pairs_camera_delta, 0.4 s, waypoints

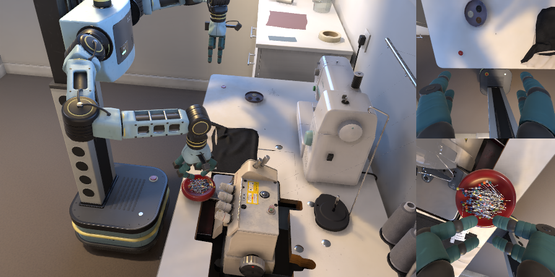R -41 115 1153, -5 75 66, -92 21 -32, 19, tips 19 -18 109, 19 17 109, -19 18 109, -19 -18 109. L 34 -344 1458, -3 79 61, -13 61 -78, 112, tips 19 66 131, 19 -66 131, -19 -66 131, -19 66 131. Camera 839, 3 -79 -61

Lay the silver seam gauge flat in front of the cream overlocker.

R: position x=+19 y=-37 z=+33 rotation rx=+3.4 ry=+8.7 rz=+7.8 grip=+1 thumb thumb_x=+0 thumb_y=-1 thumb_z=+0 index index_x=+0 index_y=+1 index_z=+0 middle middle_x=+0 middle_y=+1 middle_z=+0 ring ring_x=+0 ring_y=-1 ring_z=+0 | L: position x=+0 y=+0 z=+0
